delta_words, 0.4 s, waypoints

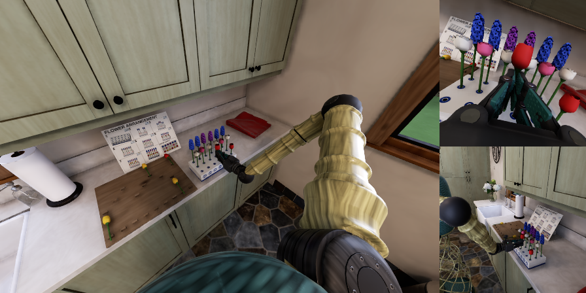R -8 628 679, -64 4 76, 76 0 64, 5. Base. Camera 769, 0 64 77, 100 0 0

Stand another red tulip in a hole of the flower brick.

R right 16 down 3 away 19 tipaway 1 tipleft 1 close 5 B500500500
